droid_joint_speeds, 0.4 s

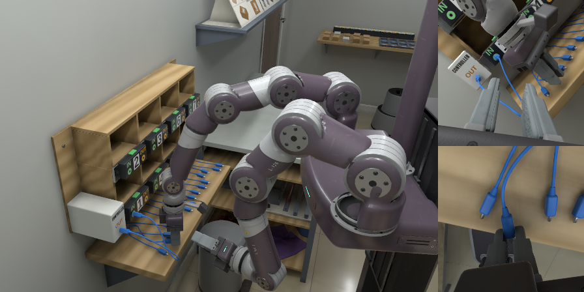R joints -11 81 12 65 0 23 1, 500 -103 36, -1 0 -100, 18 -98 0, 12. L joints -19 71 66 64 -14 -106 120, 411 10 145, 83 -54 -8, -37 -45 -81, 30. Torso joints 953. Base. Camera 325 837 902, 4 -87 -48, -100 -7 3

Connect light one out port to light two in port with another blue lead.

[0.01, 0.00, 0.01, -0.02, 0.00, 0.01, -0.83, 1.00, 0.00, 0.00, 0.00, 0.00, 0.00, 0.00, 0.00, 0.68, 0.000, 0.000, 0.000, 0.000]
